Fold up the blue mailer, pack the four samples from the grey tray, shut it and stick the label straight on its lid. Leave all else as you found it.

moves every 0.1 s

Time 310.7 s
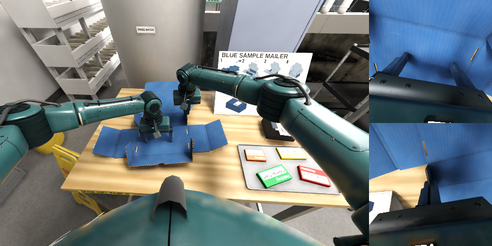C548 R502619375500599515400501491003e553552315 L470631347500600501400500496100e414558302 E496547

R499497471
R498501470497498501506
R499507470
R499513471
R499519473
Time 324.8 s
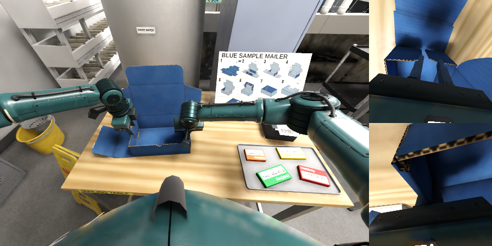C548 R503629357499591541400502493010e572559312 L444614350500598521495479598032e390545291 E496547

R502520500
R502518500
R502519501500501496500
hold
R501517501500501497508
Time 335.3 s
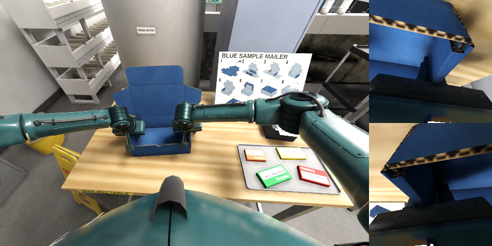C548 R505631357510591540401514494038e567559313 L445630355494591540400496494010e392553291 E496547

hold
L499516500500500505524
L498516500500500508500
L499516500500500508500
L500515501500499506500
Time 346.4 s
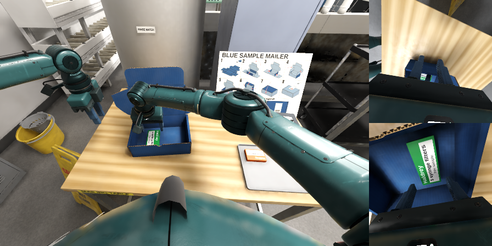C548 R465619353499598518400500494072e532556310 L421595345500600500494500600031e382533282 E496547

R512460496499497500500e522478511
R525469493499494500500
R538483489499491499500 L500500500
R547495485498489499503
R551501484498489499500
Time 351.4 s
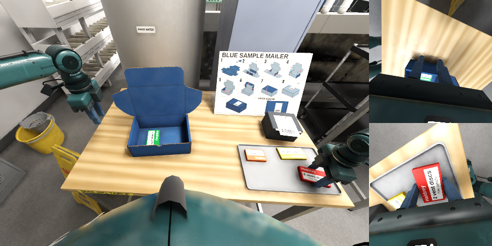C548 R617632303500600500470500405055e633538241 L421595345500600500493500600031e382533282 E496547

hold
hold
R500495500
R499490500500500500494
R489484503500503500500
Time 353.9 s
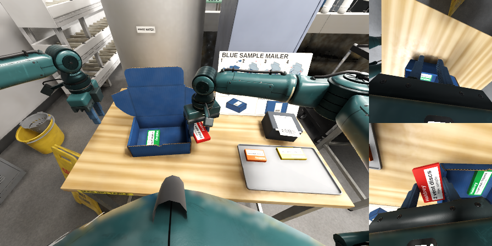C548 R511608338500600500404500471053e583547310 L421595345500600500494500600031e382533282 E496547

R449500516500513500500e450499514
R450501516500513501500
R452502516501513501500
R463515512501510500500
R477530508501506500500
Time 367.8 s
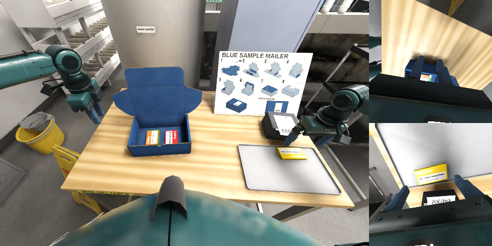C548 R609616326500600500400500503109e631542257 L421595345500600500493500600031e382533282 E496547

R499524502
R499530502e497503511
R499528502
R499521502
R500515499
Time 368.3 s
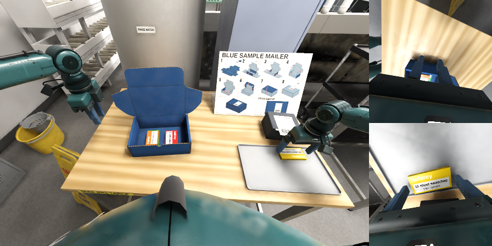C548 R608630327500600500400500503109e629545262 L421595345500600500493500600031e382533282 E496547

R500509500500500500494
R500505500
R500502500500500500494
R500501500500500500494
R500500500
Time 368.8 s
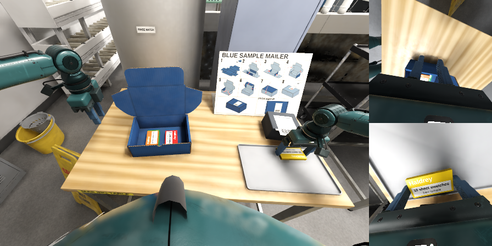C548 R608632327500600500400500503099e629545263 L421595345500600500494500600031e382533282 E496547

R500500500500500500494
hold
R500500500500500500494
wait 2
R499495499
R497489497500499500500
R488483496500496500500
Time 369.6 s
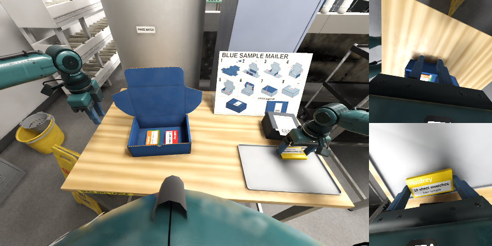C548 R608630327500600500400500502098e629545261 L421595345500600500494500600031e382533282 E496547

R476480495500492500500
R465482495500487500500
R457486496500484500500
R454489498500483500500
R454490500499482500500
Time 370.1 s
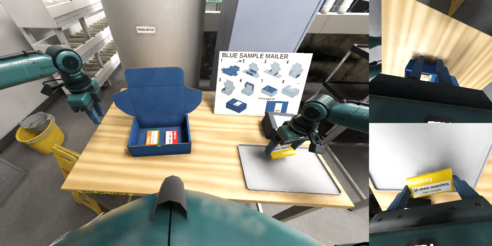C548 R588621325500600500403500478098e628544265 L421595345500600500493500600031e382533282 E496547

R455490503499482500500
R455490506500482500500e486501529
R455491508500483501500e483501531
R455491509500483501500e480502532
R455492510500482500500e476502534
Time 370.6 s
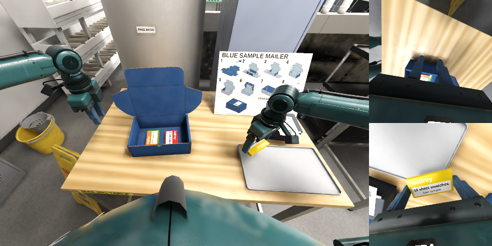C548 R564616328500600500416500446098e620546281 L421595345500600500493500600031e382533282 E496547

R455491510500482500500
R456491510500483500500
R456491510500483501500
R455492510500482501500
R455492510501482500500
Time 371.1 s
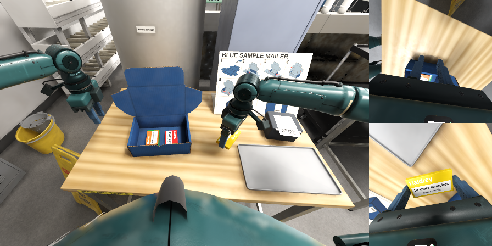C548 R542611333500600500436499423098e604547298 L421595345500600500493500600031e382533282 E496547

R455493510501483500500e463495526
R455494510500483500500e461495524
R455495510500483500500
R454497511500482501500
R454499512500482501500
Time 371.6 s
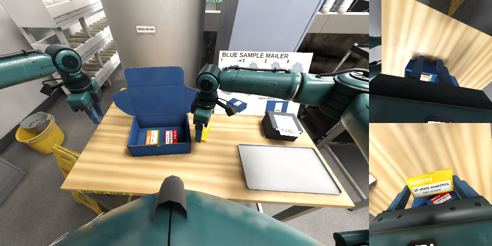C548 R514608340500600500469500405098e582546311 L421594345500600500493500600031e382533282 E496547

R454500511501483500500
R454500511501483500500
R455502511501483500500
R461510509500485501500
R469520507500488501500
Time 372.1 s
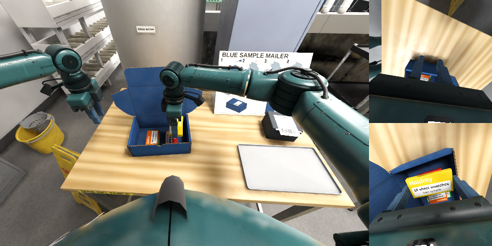C548 R490610346500600499500499400098e558548315 L421595345500600500493500600031e382533282 E496547

R483532505501493500500e476513498
R494539502e487515497
R500535501
R501526500
R501515500
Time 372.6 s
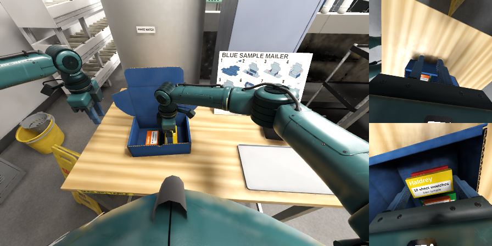C548 R485627348500600500506500400098e550556314 L421595345500600500493500600031e382533282 E496547

R501508500
R500503500
R500501500
hold
hold
R500500500500500500511 L501498501500500498500
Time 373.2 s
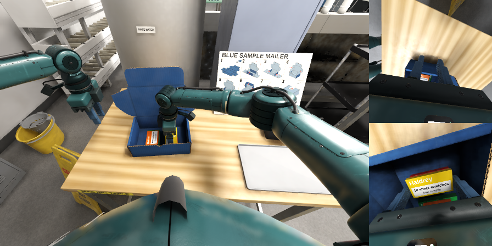C548 R485629348500600500506500400098e550557313 L421595345501600500494500600031e382533282 E496547

R500499500 L501495503500500495500
R500497500 L502491506501500490500
R500494500 L503487508501500486500
R500486500 L504484509501500485500
R500477500 L504483509502500485500
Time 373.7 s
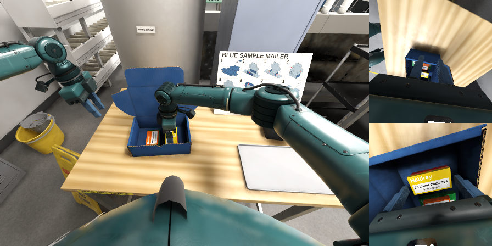C548 R485624348500600500506500400109e550556314 L423588349523597501494500600031e380534280 E496547

R501465500 L504483510502500484500
R503457501500500501487 L504484512501500484500
R513457505499500505500e525480503 L506483516501500485500
R524462508499500510475e540483501 L507483520501499486500
R533468510499500513500 L508487524500499491500
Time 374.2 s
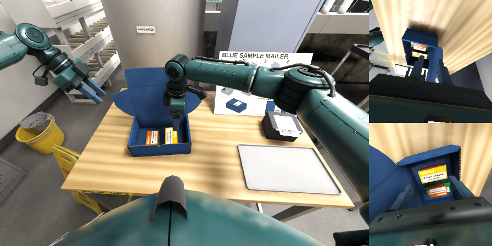C548 R493603350490599500506501400082e562546315 L426579357549587503493500600031e382536282 E496547

R537472510499500515474 L507492525
R539474511498500515500 L505496519
R539473512498500515474 L503497512501500500500
R538473511499500515500 L501498506
R537473512499500515480
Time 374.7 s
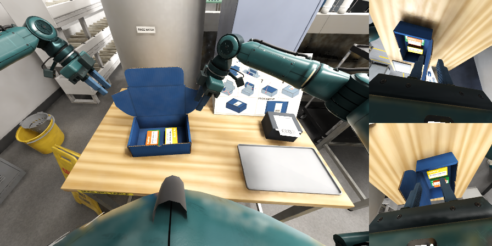C548 R514588356462592498506500400039e588546308 L428577365550587503494500600031e389536289 E496547

R529474521499500513500
R518477530499500510500e499495501
R503484529499500506500e486492508
R494491523
R494497512
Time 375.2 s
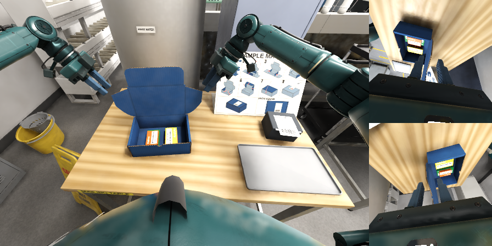C548 R519579368450586497506500400032e588544308 L428577365550587503494500600031e389536289 E496547

R498499504
hold
hold
R497506500500500500497 L503505500
R494511501499500500495 L506510501499500500495e503500502
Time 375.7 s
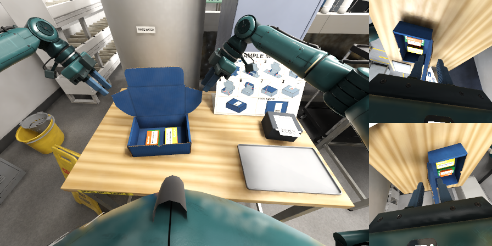C548 R518580369450587497506500400032e587544309 L429578365550587503494500600031e389536289 E496547

R491516501 L509516501
R489518500499499500500 L510518501499500500495
R491516499 L509516500
R493511500500500500495 L506512501499500500495
R496507500500500500495 L504507501
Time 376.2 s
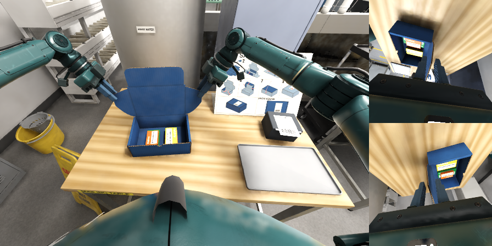C548 R513588369450586495507499400022e583547310 L433586365550587501494502600019e391539291 E496547

R499504500500500500495 L502503500500500500495
R500501500500500500495
R500500500500500500495 L500500500500499500496
R500500500500500500495
R500500500500500500495 L500501500500500500497
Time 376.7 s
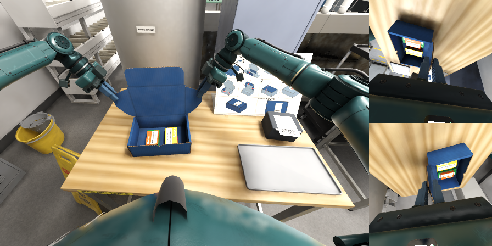C548 R513588369450586495507498400009e583548310 L433587365550587502493502600005e391539291 E496547

R500500500500500500497
R500500500500500500497 L500500500500500500497
hold
R500500500500500500497
L500500500500500500505
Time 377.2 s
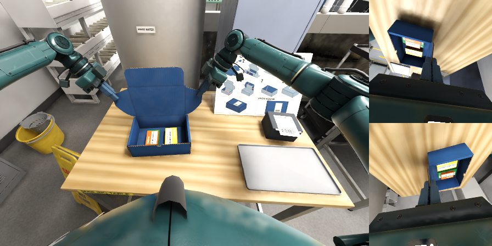C548 R513588369450586495507498400002e583548310 L434587365550587502493502600002e391539291 E496547

hold
R500500500500500500505
hold
hold
hold
R499500499500503500500 L500500499500497500500
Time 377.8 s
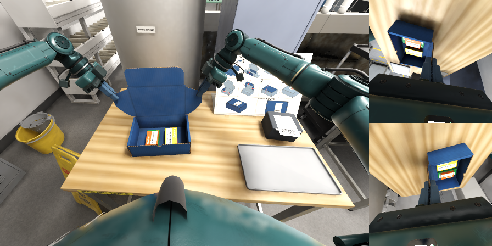C548 R513588369450586495506498400002e582548310 L433587365550587502493502600002e391539291 E496547

R499500497500506500500 L501500497500494500500
R499500495500510500500 L501500495500490500500
R499500494500514500500 L502500494500486500500
R499500493500517500500e517496493 L503500493500483500500
R498500492500518500500 L503500492499482500500
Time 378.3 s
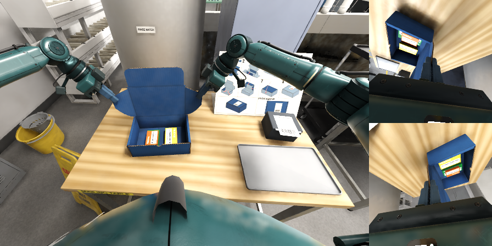C548 R513588366451587508481499402002e590548307 L434587362547587515468501595002e384539284 E496547

R498500493500518500500 L504500493499483500500
R497500493499518500500e507499497 L504499493500483500500e490493487
R496500493499518500500e507496497 L505499493500482500500e490492489
R496500493500517500500 L505499493499482500500e492494489
R496499494500517499500 L506499494499483499500e495495493
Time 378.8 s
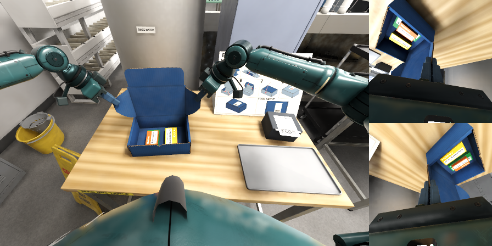C548 R511589362457587524450499414002e595546304 L436587359539587530438501579002e378536277 E496547

R495499494499518499500 L506500495500483499500e496495494
R495500494500518500500 L506500495500482500500
R495500494500517500500 L506499495499482500500
R494500495499517500500 L506499496499483500500
R493500495500518500500 L506500496500483500500
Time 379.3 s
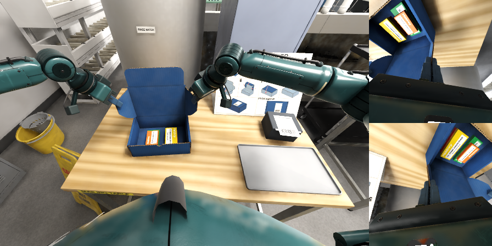C548 R509588359468587537423499436002e594544305 L439587356527587541416501554002e377533275 E496547

R494500495501518500500 L507500496501482500500
R494500495501517500500 L508500495501482499500
R494501495501517500500 L508501495501483499500e505495506
R493502494501518501500 L508502495501483500500e507493508
R493501494502518501500 L508501496502483500500e507497509
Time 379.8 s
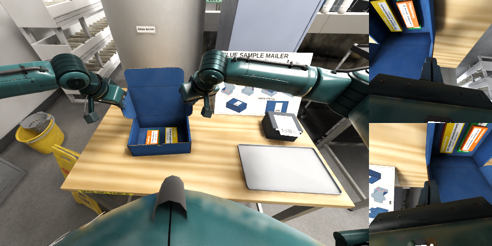C548 R505588356482586548406500465002e588544309 L443586353511586550403499522002e380530278 E496547

R493501495502517501500 L508501496502483499500e508499510
R492502495503517501500 L508502496502482499500
R493503495504517502500 L508503495504483499500
R494504493506516502500 L507504494506484499500
R494506491509514502500 L506506492508485499500
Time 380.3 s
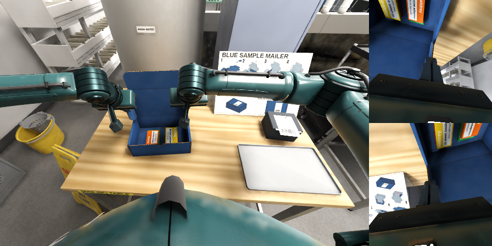C548 R501590353498581559400500496002e578546312 L447588351494580559400500491002e384531284 E496547

R496508489512511503500e489507502 L505508490512489499500
R498511488515507503500e493507501 L503510488515493499500
R500512488516503502500e497513499 L502512487516497500500
R502513488517500501500e499515498 L500513487516500501500
R503514489517498500500e499513498 L500514488516502502500
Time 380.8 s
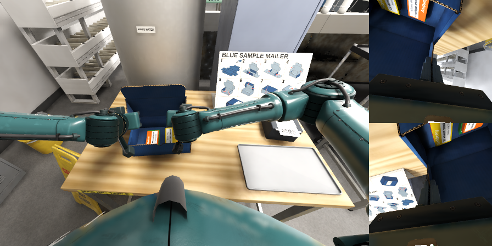C548 R501596347500559581400496502002e574551312 L449594344489558581401504484002e385539285 E496547

R503515489517497500500 L499515489516503502500
R503515491516497500500 L499514491515503502500
R502514492514498499500 L499514492513503503500e501519498
R502511494510498499500 L499510494510502502500e502512500
R501507496506499500500 L499507496506502501500
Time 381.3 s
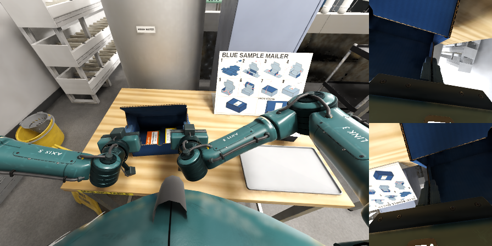C548 R502602342495535593400498496002e573558311 L448600340492535593400502490002e385550284 E496547

R501504498502500500500 L500503498
R500502499500500500500
R500501500
hold
R500501500499500500522
R500501499
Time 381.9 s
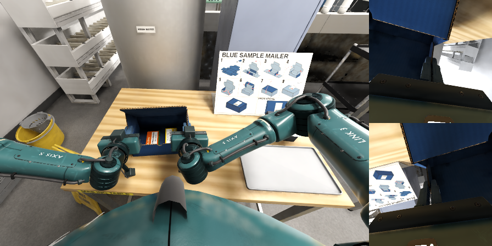C548 R502602342495534594400498496010e572559311 L448601340492534594400502491002e385551284 E496547

R500500499
R500499498
R501498496
R501496490
R502493484500499499500e498497501
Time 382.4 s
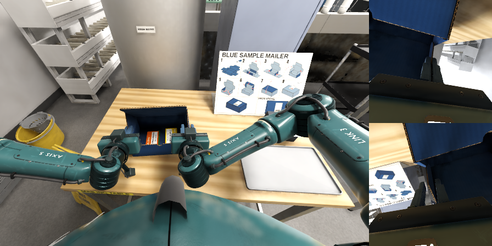C548 R502601338495535594400498496024e572560311 L448601340492534594400502491002e385551283 E496547

R507487483498496495500
R513483486496492491500
R517483493495489489500
R518484500494488488500
R516484504494488487500e531463493
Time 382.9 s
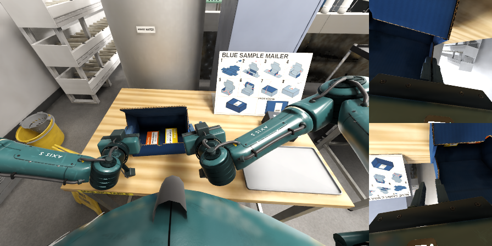C548 R510593334486544589404515477024e583548310 L448601340492534594400502491002e385551284 E496547

R514483504494488487500
R509482504494489487500
R504480504494489487503
R499478505494488487500
R495476505494488487500e505465492
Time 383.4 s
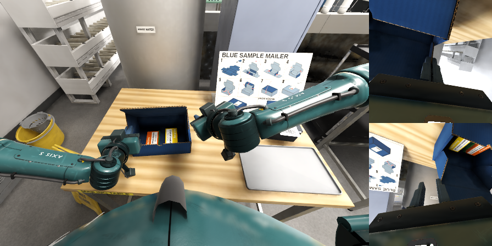C548 R513582336480558579418534454027e594530305 L448601340492534594400502491002e385551284 E496547

R493475505494488488500e501464492
R493475505494488488500
R494475505494488487500
R493477504493488487505
R490479503493488487500
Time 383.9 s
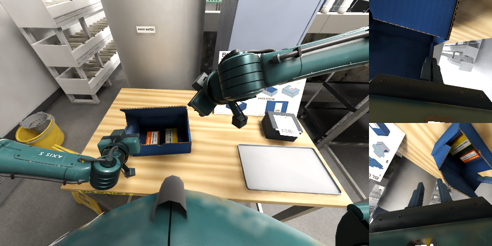C548 R509568339479572566440544433032e594513300 L448601340492534594400502491002e385551284 E496547

R487483503494488487508
R480488503494488487500
R475493503494488487508
R471497503494488487500
R470499503494488488509
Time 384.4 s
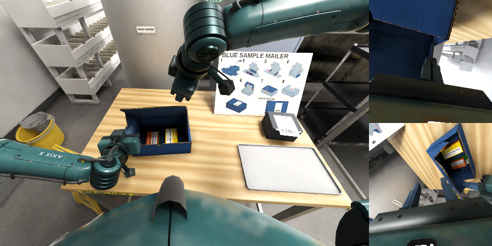C548 R496563340484584552469546417052e580505304 L448601340492534594400502491002e385551284 E496547

R470499502494488488500
R470499502495488487509e460494506
R470499502495488487500
R471500503494488488504
R476507504495490490500 L500501500
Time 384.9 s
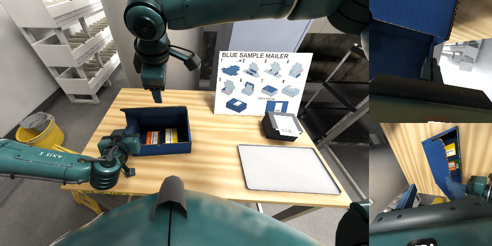C548 R480563342495592539499539408070e558503308 L448601340492534594400502491002e385551284 E496547

R482515503497493493500
R491519497499496496500
R498519491500499499500
R501519488
R502521489e500504502
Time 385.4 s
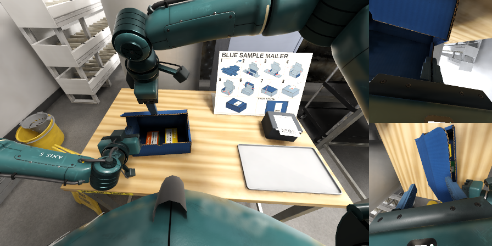C548 R477572339498593538506538408069e551507310 L448601340492533594400502491002e385551284 E496547

R501523492e499504502
R501524496e498507503
R501525500
R500524503
R500519505
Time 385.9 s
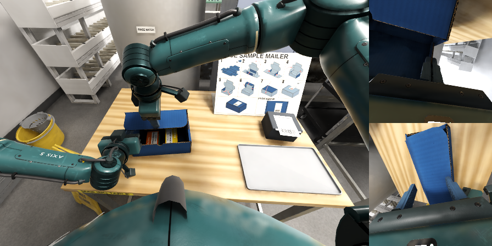C548 R477585337498593537506537407070e550512311 L448601340492534594400502491002e385551284 E496547

R500513506
R500507504
hold
hold
L500500498500500499522
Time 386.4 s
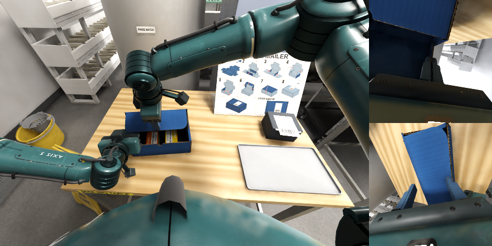C548 R477587338498593537506537407070e550514312 L448601340492534594400502491002e385551284 E496547

hold
L501499497
L501498496
L500496491
L499494485499501501492
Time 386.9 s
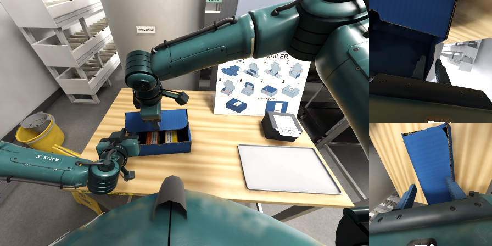C548 R477587338498593537506537407070e550514312 L448600336492534594400502491024e384551283 E496547

L490494485497506502500
L480495491496511504489e467485459
R500501501 L472498499495514505500e465485445
L471501506494515505492e468484442
L474502513493516506500e479486452
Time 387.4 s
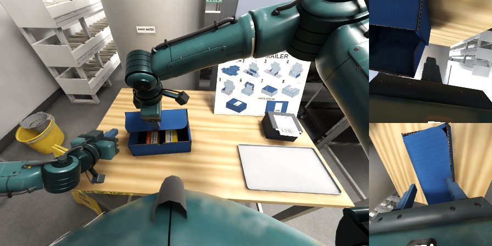C548 R477587338498593537506537407070e550514312 L436598335509543590401494513000e369544261 E496547

L480503515494515506500
L490501510496509503500e495498483
Le497506490
Le499511493
Le499510494
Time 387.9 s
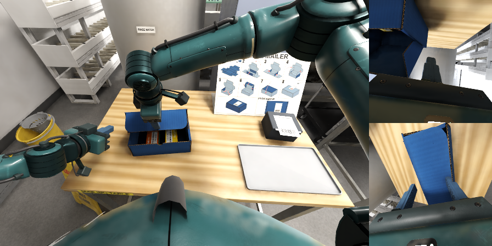C548 R477587338498593537505537407070e550514312 L432599338517548586404491525000e366544251 E496547

Le499511493
Le499510493
Le499510493
Le500510494
Le500510494
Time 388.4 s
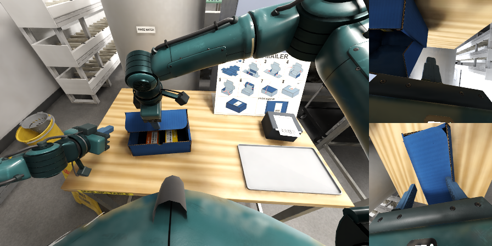C548 R477587338498593537505537407070e550514312 L432599338517548586404491525000e366550248 E496547

Le500510494
Le501510495
Le500509494
Le500510493
L500500501501500500500e501511493
